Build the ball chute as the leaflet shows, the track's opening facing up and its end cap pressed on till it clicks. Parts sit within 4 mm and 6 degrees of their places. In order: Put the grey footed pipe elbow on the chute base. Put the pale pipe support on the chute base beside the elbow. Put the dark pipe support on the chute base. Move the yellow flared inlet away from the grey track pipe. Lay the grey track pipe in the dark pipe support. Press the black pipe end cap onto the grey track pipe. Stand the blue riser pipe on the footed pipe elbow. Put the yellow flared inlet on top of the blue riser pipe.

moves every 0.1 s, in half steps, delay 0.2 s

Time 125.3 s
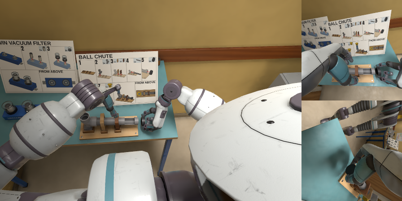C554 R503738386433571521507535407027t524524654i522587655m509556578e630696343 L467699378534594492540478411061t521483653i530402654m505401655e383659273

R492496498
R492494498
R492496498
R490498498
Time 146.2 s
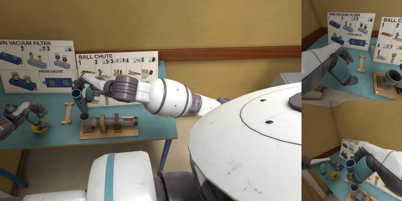C554 R434680376437576483457484589032t522532653i530584654m505584654e590683365 L390714371544588518553491416061t522483653i530402654m505401655e371593250

R496526498
hold
hold
hold
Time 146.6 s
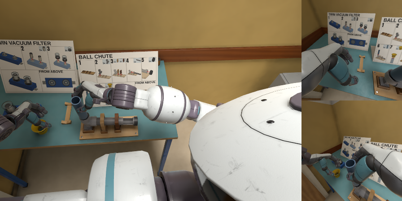C554 R432686375436575482456485589032t522532653i530584654m505584654e590686362 L390714371544588518553491416061t522483653i530402654m505401655e371593250

R502500501
hold
hold
hold
hold
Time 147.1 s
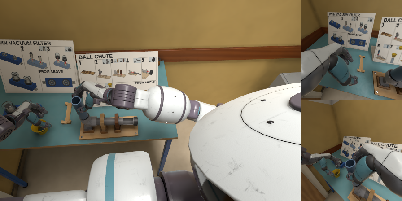C554 R433686375436575482456484589032t522532653i530584654m505584654e590686362 L390714371544588518553491416061t522483653i530402654m505401655e371593250

hold
R500496500
R499494502
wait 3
R500502500502500501500
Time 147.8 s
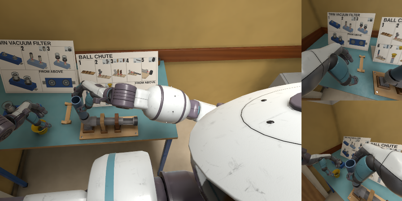C554 R433685376436575482456484589032t522532653i530584654m505584654e590685362 L390714371544588518553491416061t522483653i530402654m505401655e371593250

R499506502504500500500
R497510501
R497508501503500499500
R500508500
R500506500
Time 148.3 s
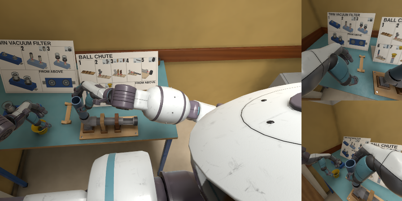C554 R432687376436575483456483588032t522532653i530584654m505584654e590686362 L390714371544588518553491416061t522483653i530402654m505401655e371593250

R500508500498500499500
R501508498496500500500
R500508500496500500500t501514497m501494498
R499508506494500499500
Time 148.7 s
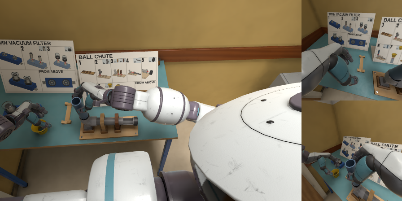C554 R432688376437575483456483588032t522532653i530584654m505584654e590687361 L390714371544588518553491416061t522483653i530402654m505401655e371593250

R499506511492500498500
R499504511492500498500
R499504511492500498500
R500504509492500498500
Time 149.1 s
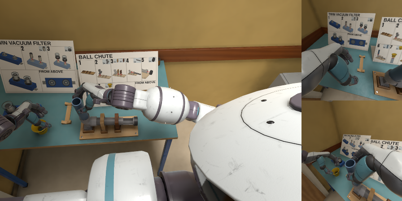C554 R432690377437575479456488589032t522532653i530584654m506584654e590686362 L390714371544588518553491416061t522483653i530402654m505401655e371593250

R499504511494500499500
R499504511494500499500e501492507
R498506508494500499500e501494507
R500508504e502498501
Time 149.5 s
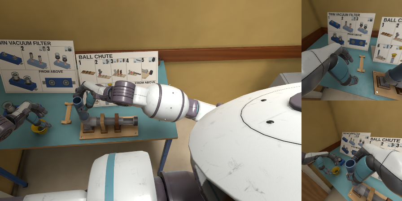C554 R432691379437574475456493590032t522532653i530584654m506584654e590685363 L390714371544588518553491416061t522483653i530402654m505401655e371593250

R500510500e502504496
R500510500e502504496
R500512500
R500508500
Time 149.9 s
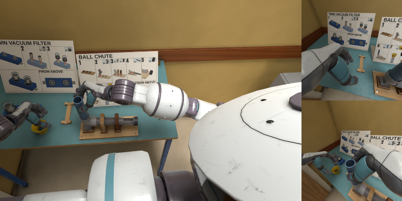C554 R432693380438573473456495590032t522532653i530584654m506584654e590685363 L390713371544588518553491416061t522483653i530402654m505401655e371593250

R500506500
R500508500
R500508500
R500508500
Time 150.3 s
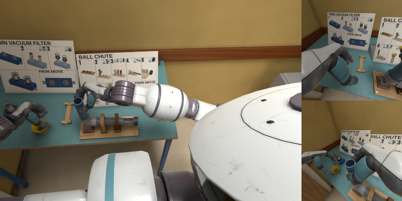C554 R432694380437573473456495590032t522532653i530584654m506584654e590686362 L390713371544588518553491416061t522483653i530402654m505401655e371593250

R500496500
hold
hold
hold
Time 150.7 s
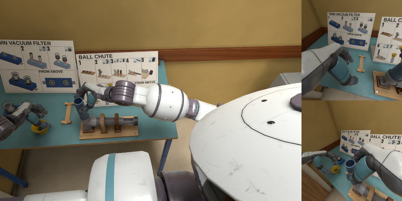C554 R432694380438573473456495590032t522532653i530584654m506584654e590686362 L390714371544588518553491416061t522483653i530402654m505401655e370593250

R500496500
hold
R500496500t500508499i500495499m500497499
R500496500t500501500i500499500m500499500
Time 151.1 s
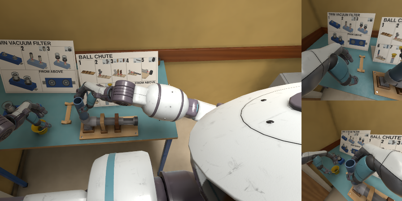C554 R432693380438573473456495590032t522532653i530584654m506584654e590685362 L390713371544588518553491416061t522483653i530402654m505401655e371593250

Rt500499500i500501500m500501500
hold
Ri500501500m500501500
Rt500499500i500501500m500502500
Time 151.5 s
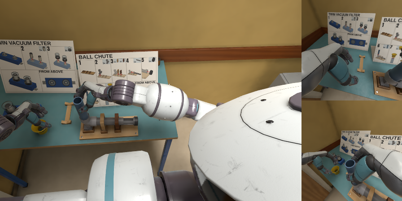C554 R432693380438573473456495590036t522529654i530585654m506585654e590685362 L390714371544588518553491416061t522483653i530402654m505401655e371593250

Rt500496500i500505500m500505500
Rt500491500i500508500m500509500
Rt500493500m500507500
hold
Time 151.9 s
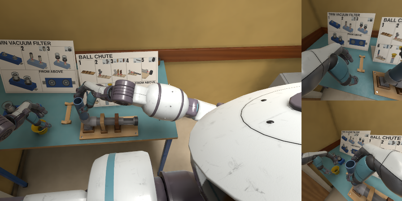C554 R432693380438573473456495590044t522526654i530590655m506590654e590685362 L390714371544588518553491416061t522483653i530402654m505401655e371593250

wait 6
R500502500
hold
hold
hold
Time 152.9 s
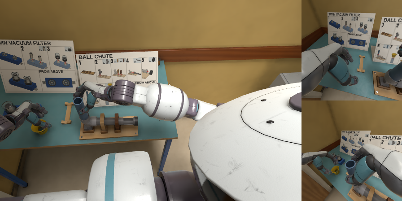C554 R432693380438573473456495590052t522522653i530594655m506594654e590685362 L390714371544588518553491416061t522483653i530402654m505401655e370593250

Li500499501m500501500
Lt500506501i498492502m501511496
Lt500517501i495481501m501531478
Lt500522500i493478499m502540455
Lt500523498i493480497m502532450
Lt500517497i496486497m502514461
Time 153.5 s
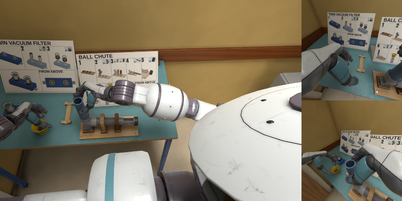C554 R432693380438573473456495590052t522522653i530594655m506594654e590685362 L390714371544588518553491416067t521493655i527388656m506423642e371593250

Lt500510498m501502483
Lm501500492
hold
Lm500501498
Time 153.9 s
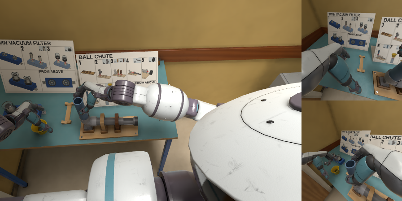C554 R432693380438573473456495590052t522522653i530594655m506594654e590685362 L390714371544588518553491416085t521513652i522370653m508445595e371593250

R506492501 L498494504497500501500t500492501i500503501
R521476507 L500484509490500502500t500488502i500506502
R536460512 L501474518480500504500t500486501i500509502
R548450516 L504462530474500503500t500493500i500511501
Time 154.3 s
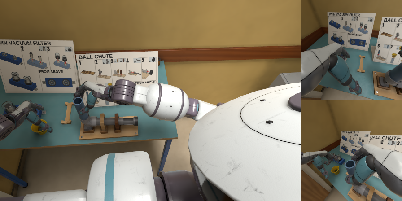C554 R434691380437573473456495590052t522522653i530594655m506594654e592685363 L390712372543589515554489416077t522507653i522373654m508446593e371592251

R556456517e547476517 L505448542471496504500t500497500i500511500
R563478516498504499500e558486509 L500436548473490505500t500497500i500503500
R567500511496508498500e564502495 L492430549477484507500i500503500
R580518508497514501500e572520478 L487440542484474510500t500496500
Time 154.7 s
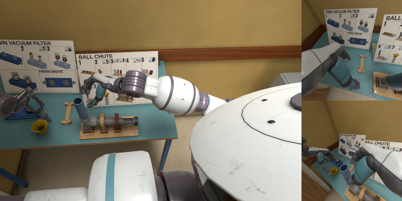C554 R446682384437573474458495590052t522522653i530594655m506594654e602681366 L390702380540592499557475422063t522499653i522386655m508446593e370601253

R590522506500518500500e580526465 L479454536491468514500t500491501i500510501m500500497
R591528503500520500500e577528458 L474482519497466516500t500499500i499500500m500500499
R583522501500520500500e568524459 L470506504503464517500t500497500i500502500
R571522500500518500500e555522462 L467536485508466515500t500504499i500497499m500500502
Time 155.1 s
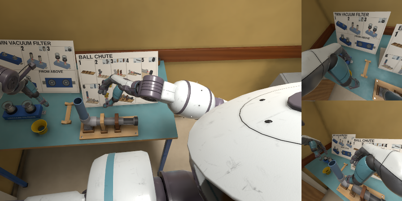C554 R464687385434573482469496595052t522522653i530594655m506594654e618686359 L386692387533594500574474438054t522493654i522391656m508446591e370620256

R556518497501516498500e545518466 L466554473514466513500
R541518497503514499500e531514472 L467570462516468512500
R527514499503510499500e521512479 L470580455521470512500
R513510500500506500500e510508489 L474586451524472509500
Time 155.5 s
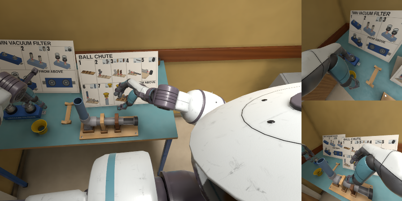C554 R477691385432573491482495598052t522522653i530594655m506594654e629690351 L378703382522596515589486457059t522496653i522388655m508446593e370612253

Re502502496 L477586450525474507500
L481586451527474504500
L483582455530476503500
L487570461530480501500
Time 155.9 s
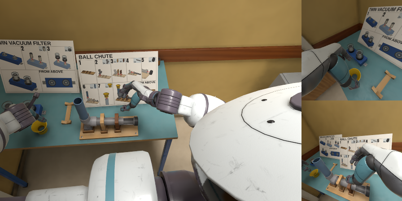C554 R479692385432573493484495599052t522522653i530594655m506594654e630691349 L373721373512592537597497475059t522496653i522388655m508446593e370607253

L494556471529484500500
L498542481527490499500
L499532488523496498500
L502516496517500497500
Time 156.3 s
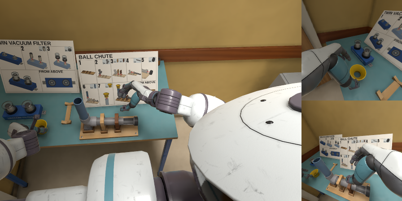C554 R479692385432573493484495599052t522522653i530594655m506594654e630691349 L371733367507582556599501486059t522496653i522388655m508446593e370615251

L503510499510500498500e505522485
L500504500507500499500e506526478
L497504497e505518480
L497502497e502508490
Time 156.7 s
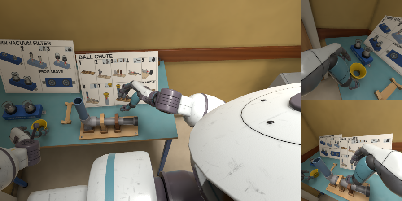C554 R479692385432573493484495599052t522522653i530594655m506594654e630691349 L371735367509577564599501486059t522496653i522388655m508446593e371619248

L497496501502500501500e501502498
hold
hold
hold
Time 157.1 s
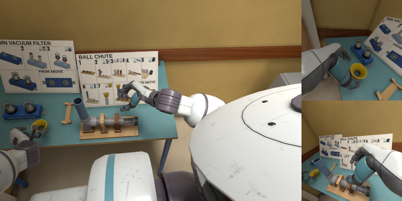C554 R479692385432573493484495599052t522522653i530594655m506594654e630691349 L370735366508576564599501486059t522496653i522388655m508446593e371620246

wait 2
L501502498
hold
L501502498
hold
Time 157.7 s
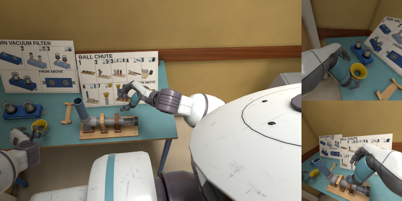C554 R479692385432573493484495599052t522522653i530594655m506594654e630691349 L371736366508576564599501486059t522496653i522388655m508446593e371620246

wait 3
Le504514486
Le508528473
Le512536466
Le514542460
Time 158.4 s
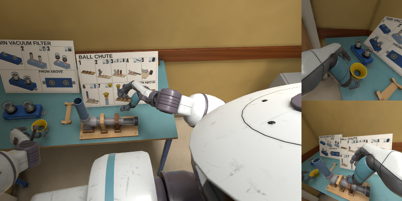C554 R479692385432573493484495599052t522522653i530594655m506594654e630691349 L371736366509576564599501486059t522496653i522388655m508446593e372623244

Le518550456
Le524560454
Le527562451
Le531564453
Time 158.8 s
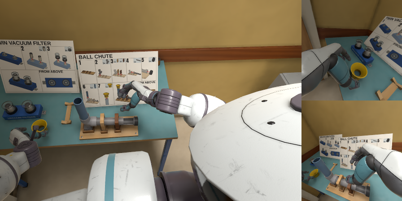C554 R479692385432573493484495599052t522522653i530594655m506594654e630691349 L371736366508576564599501486059t522496653i522388655m508446593e375633234

L500498500e533564458
Le537568458
Le539568463
Le543568465
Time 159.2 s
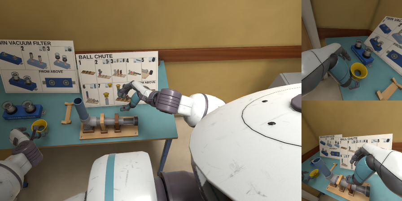C554 R479692385432573493484495599052t522522653i530594655m506594654e630691349 L371736366509576564599501486059t522496653i522388655m508446593e382646225

L500498500e546570466
Le548570472
Le548566478
Le550566482
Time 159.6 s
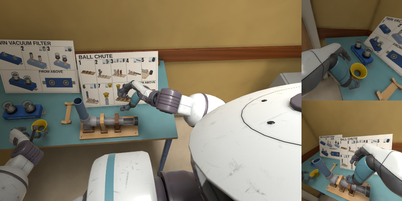C554 R479692385432573492484496599052t522522654i530594655m506594654e630691349 L371736366509577564599500486059t522496653i522388655m508446593e391661218

Le553566485
Le556568489
Le559568492
Le559564496
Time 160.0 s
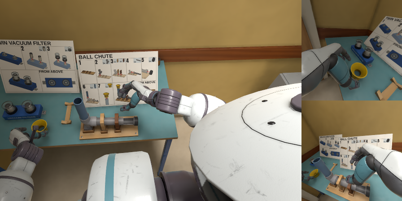C554 R479692385432573493484495599052t522522653i530594655m506594654e630691349 L371736366509576564599501486059t522496653i522388655m508446593e402675215

L499496502e548550500
hold
hold
hold
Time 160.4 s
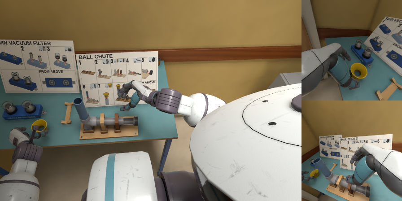C554 R479692385432573493484495599052t522522653i530594655m506594654e630691349 L371736366509576564599501486059t522496653i522388655m508446593e411684214

L502514510500498500500t500497500i500501500
L503528517t500495500i500505500
L503536521t500493501i500506501m500500499
L502534523t500498500i500501500m500500499
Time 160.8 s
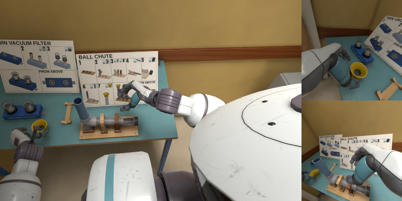C554 R479692385432573493484495599052t522522653i530594655m506594654e630691349 L371738367508576564599501486058t522495653i522388655m508446593e412685215

L503532521t500497500i500502500
L501524521t500491500i501508500m500500498e501512522
L501520516t500501500i500500499m500500501e499508517
L501514512i500498500m500500501e502508514
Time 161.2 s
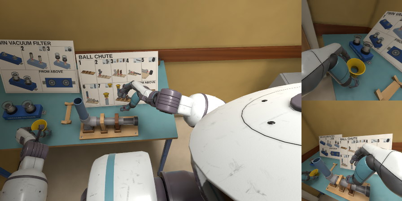C554 R479692385432573493484495599052t522522653i530594655m506594654e630691349 L372745372508576564599501487049t522489653i522394655m508446592e414691222

L502508505i499495500e503506508
Lt498504500e503502503
hold
L499502502
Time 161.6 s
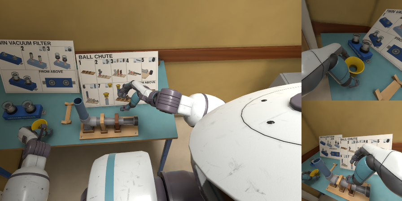C554 R479692385432573492484495599052t522522653i530594655m506594654e630691349 L372747374508576564599501487052t524491653i522392655m508446593e414692223

hold
Lt497500500
Lt498497500i500502500
Lt498495500i500504500
hold
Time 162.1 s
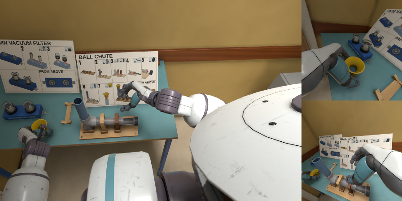C554 R479692385432573493484495599052t522522653i530594655m506594654e630691349 L372747374508576564599500487052t523492654i521392655m508446593e414692223

Li500504500
Li500504500
Lt499496500i500504500
Li500504500
Lt499496500i500504500
Lt498496500i500504500
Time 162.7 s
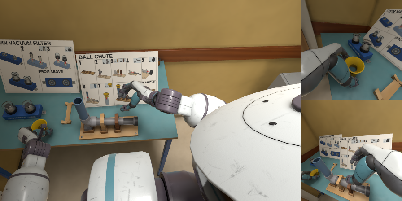C554 R479692385432573493484495599052t522522653i530594655m506594654e630691349 L372747374508576564599501487046t523488654i522399655m508446593e414692223

Lt498496500i500505500
Lt498496500
Lt498496500i500505500
Lt498496500i500505500
Lt498496500i500505500
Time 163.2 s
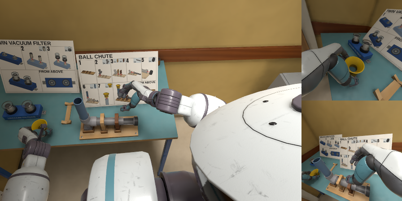C554 R479692385432573493484495599052t522522653i530594655m506594654e630691349 L372747374508576564599501487042t523486654i522403655m508446593e415692223

Lt498496500i500506500
Lt498495500i500506500
Li500506500
Lt498495500i500507500
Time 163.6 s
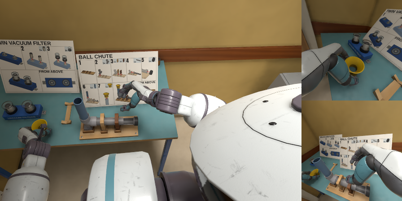C554 R479692385432573493484495599052t522522653i530594655m506594654e630691349 L372747374508576564599501487037t523484654i522409655m509446593e414692223

Lt498495500i501507500
Lt498495499i501507499
Lt498498499
Lt498494499i500505499m500500499
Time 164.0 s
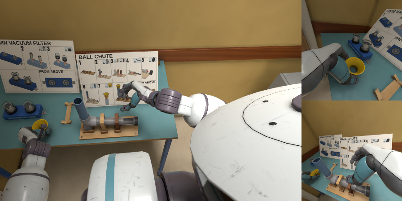C554 R479692385432573493484495599052t522522653i530594655m506594654e630691349 L372747374508576564599500487031t524482654i523416655m509446593e414692223

Lt498490499i501508498m500500496
Lt498486499i501511498
Lm500500496
Lm500500496
Lm500500496
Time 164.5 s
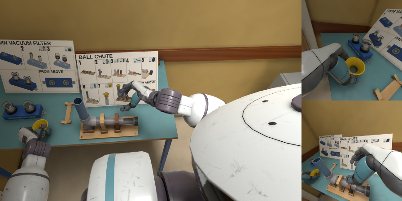C554 R479692385432573493484495599052t522522653i530594655m506594654e630691349 L372747374508576564599500487030t524482654i523417655m509445589e414692223

Lt499487498m500500496
Lm500500496
L498488499
L498464499i502511497m500500496
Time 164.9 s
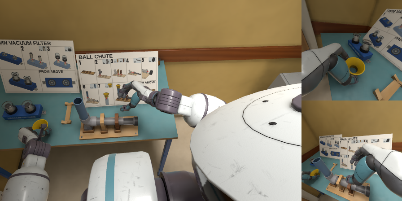C554 R479692385432573493484495599052t522522653i530594655m506594654e630691349 L372747374508576564599500487029t524481653i523417655m509445584e414692223

L506436501500506500500t500490499i501510498m500500496
L518418499498514499500t501493499i501507498m500499497e449442481
L529408500496518498500t501494500i501506499m500499500e437426479
L540402503496520498500e437420484
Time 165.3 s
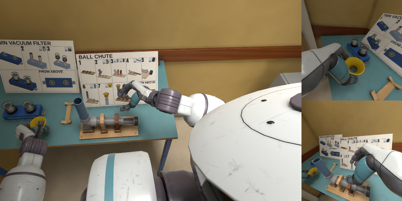C554 R479692385432573493484495599052t522522653i530594655m506594654e630691349 L374735374511576564598500482029t522480653i523417655m509445579e409686221

L550402506497522497500t501492499i501508498e441420488
L554398507499522497500t502491499i501509498e446422493
L558408507496522498500t502490499i501510498m500500499e448424498
L564408510496522498500t502489499i502511498e452428509
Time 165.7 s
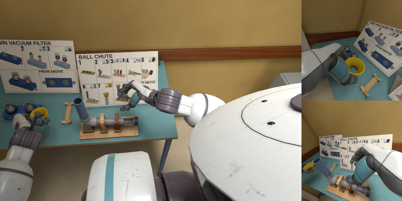C554 R479692385432573493484495599052t522522653i530594655m506594654e630691349 L384714375521577560595499468030t522481653i523417655m509444580e397670218

L566406511496522498500t501488499i501512497e456432508
L569412512496524498500m500500499e459434516
L574418512495524497500e461440522
L578420512495522496500e465444528
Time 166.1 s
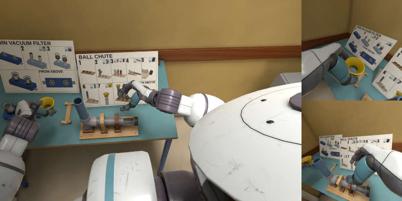C554 R479692385432573493484495599052t522522653i530594655m506594654e630691349 L398695376530578554588498453030t523481653i523417655m509444579e388656220

L582430509495522496500e468448531
L584440510495522497500e468450536
L580456508495520497500e472454538
L571470509496518498500e475458535
